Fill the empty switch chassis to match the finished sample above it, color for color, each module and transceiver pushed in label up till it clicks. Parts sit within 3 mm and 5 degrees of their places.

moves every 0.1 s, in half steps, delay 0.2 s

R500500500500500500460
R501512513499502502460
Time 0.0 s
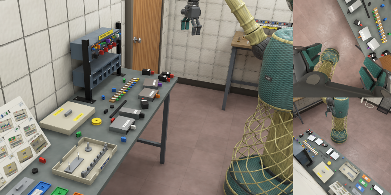C528 R564616677499600499462500592112e629562779

R500532537498506504460
R499550560498510504460
R499560573498512506468e509520573
R500566575498512506500e510524577
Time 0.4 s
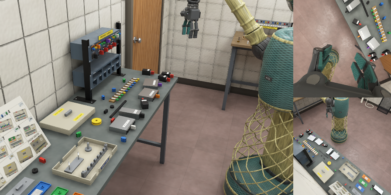C528 R564621682498600499464500593065e629563783

R500568575498512506500e513524574
R500566575499512508500e516524573
R500564575499512508500e515526571
R500564575500512506500e516528567
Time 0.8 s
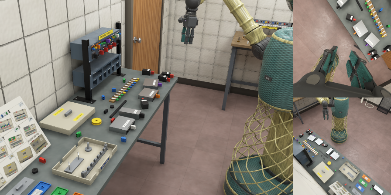C528 R564636699493600497473501596038e632568799

R497566576500512506500e517532565
R498566575500512506500e518534563
R500564575500512506500e518534563
R500566575500512506500e518536561
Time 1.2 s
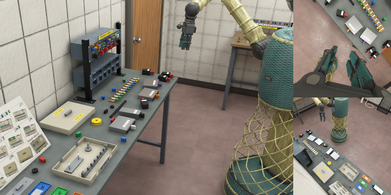C528 R563649714488599497481501598038e635574815

R500566575500512506500e519538560
R500566575501512507500e520540558
R500564575501512507500e520542558
R500566575501514507500e520546558
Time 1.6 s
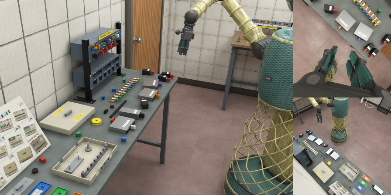C528 R563663731483599497490501599038e639583829

R499568577501514507500e522550557
R499562571501512507500e519554553
R498550558502510505500e509580562
R499544551500508504500e499618571
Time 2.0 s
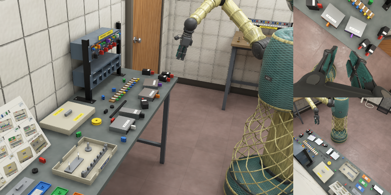C528 R562680750477597500501501600038e644593842

R499546551500508504500e500644574
R498546553502508505500e502654564
R499546551502508505500e508660555
R499544549502510505500e512660544
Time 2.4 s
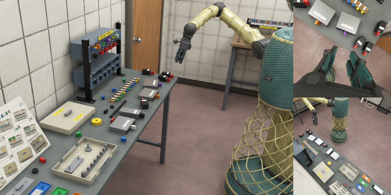C528 R562691762474597501507501600038e645618857

R499544549502510505500e517662533
R499544551502508505500e521654523
R499548556502510505500e531634515
R498554564504510506500e544622514
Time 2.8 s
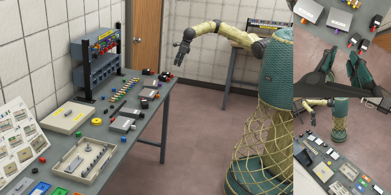C528 R561701773471596503514501599038e648654867

R497558570504512506500e552614510
R499558571504512506500e558610506
R500558569504512506500e558596502
R498550559502510505500e552556506
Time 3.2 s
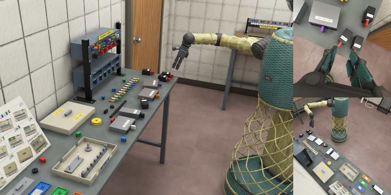C528 R561713787467594507521501598038e657683870

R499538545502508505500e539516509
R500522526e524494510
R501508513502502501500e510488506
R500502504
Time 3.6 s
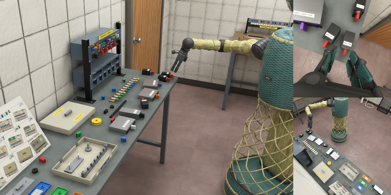C528 R560724799464593510528501596038e668696871

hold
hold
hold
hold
